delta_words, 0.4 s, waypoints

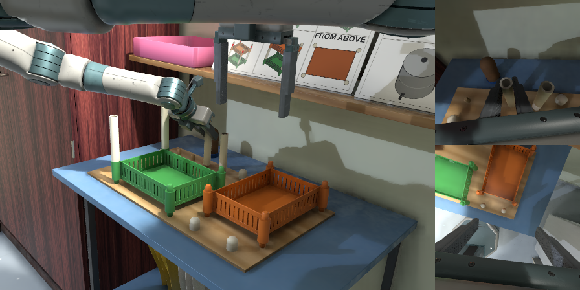R 72 181 752, 3 100 4, 81 0 -58, 128. L -5 403 1226, 42 64 64, 84 0 -55, 22. Base. Camera 1275, 1 34 94, 100 -4 0

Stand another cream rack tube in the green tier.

R right 0 tipaway 0 L left 1 up 47 near 35 cw 1 close 22 B500500500
